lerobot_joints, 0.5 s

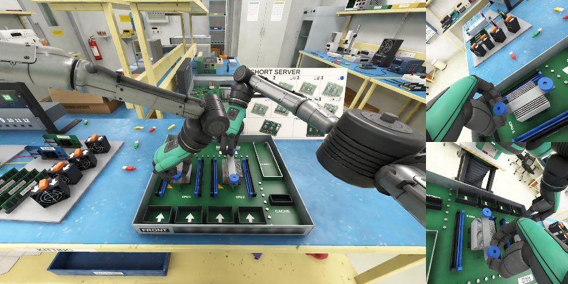R joints 96 7 -80 36 114 -111 -113, 553 -58 95, 0 0 -100, -86 52 0, 19, tips 15 28 124, 24 61 125, 7 62 125, -10 43 56, -22 42 51. L joints 129 17 -121 104 103 -99 165, 450 102 95, 5 -2 -100, -1 -100 2, 19, tips 15 -29 124, 24 -63 125, 6 -63 124, -10 -43 56, -22 -41 51. Torso joints 220. Base. Camera 159 0 433, 79 0 -61, 0 -100 0
{"right_j1.pos": 95.9, "right_j2.pos": 6.9, "right_j3.pos": -80.0, "right_j4.pos": 35.5, "right_j5.pos": 113.9, "right_j6.pos": -110.7, "right_j7.pos": -113.4, "right_grip.pos": 20, "right_thumb_x.pos": 15.1, "right_thumb_y.pos": 27.8, "right_thumb_z.pos": 124.3, "right_index_x.pos": 23.9, "right_index_y.pos": 61.3, "right_index_z.pos": 125.1, "right_middle_x.pos": 6.5, "right_middle_y.pos": 62.0, "right_middle_z.pos": 124.8, "right_ring_x.pos": -10.0, "right_ring_y.pos": 42.7, "right_ring_z.pos": 56.0, "right_little_x.pos": -22.0, "right_little_y.pos": 42.1, "right_little_z.pos": 51.1, "left_j1.pos": 129.3, "left_j2.pos": 16.9, "left_j3.pos": -121.2, "left_j4.pos": 103.8, "left_j5.pos": 103.0, "left_j6.pos": -98.6, "left_j7.pos": 165.0, "left_grip.pos": 20, "left_thumb_x.pos": 14.8, "left_thumb_y.pos": -29.1, "left_thumb_z.pos": 124.4, "left_index_x.pos": 23.5, "left_index_y.pos": -63.2, "left_index_z.pos": 125.2, "left_middle_x.pos": 5.7, "left_middle_y.pos": -63.2, "left_middle_z.pos": 124.4, "left_ring_x.pos": -9.9, "left_ring_y.pos": -42.9, "left_ring_z.pos": 55.9, "left_little_x.pos": -21.6, "left_little_y.pos": -41.4, "left_little_z.pos": 51.2, "t1.pos": 220.1, "forward.pos": 0.0, "left.pos": 0.0, "turn_left.pos": 0.0}

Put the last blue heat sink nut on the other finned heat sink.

{"right_j1.pos": 95.0, "right_j2.pos": 6.7, "right_j3.pos": -80.1, "right_j4.pos": 35.3, "right_j5.pos": 113.3, "right_j6.pos": -110.1, "right_j7.pos": -113.9, "right_grip.pos": 3, "right_thumb_x.pos": 17.1, "right_thumb_y.pos": 41.7, "right_thumb_z.pos": 120.3, "right_index_x.pos": 22.9, "right_index_y.pos": 56.0, "right_index_z.pos": 123.6, "right_middle_x.pos": 5.5, "right_middle_y.pos": 53.9, "right_middle_z.pos": 121.7, "right_ring_x.pos": -10.1, "right_ring_y.pos": 43.0, "right_ring_z.pos": 55.8, "right_little_x.pos": -21.3, "right_little_y.pos": 41.2, "right_little_z.pos": 51.1, "left_j1.pos": 128.1, "left_j2.pos": 17.1, "left_j3.pos": -121.9, "left_j4.pos": 104.2, "left_j5.pos": 101.8, "left_j6.pos": -97.3, "left_j7.pos": 165.6, "left_grip.pos": 4, "left_thumb_x.pos": 16.3, "left_thumb_y.pos": -47.1, "left_thumb_z.pos": 119.0, "left_index_x.pos": 22.0, "left_index_y.pos": -53.1, "left_index_z.pos": 122.0, "left_middle_x.pos": 5.7, "left_middle_y.pos": -59.1, "left_middle_z.pos": 122.8, "left_ring_x.pos": -10.1, "left_ring_y.pos": -43.2, "left_ring_z.pos": 55.6, "left_little_x.pos": -21.0, "left_little_y.pos": -40.6, "left_little_z.pos": 51.9, "t1.pos": 220.0, "forward.pos": 0.0, "left.pos": 0.0, "turn_left.pos": 0.0}
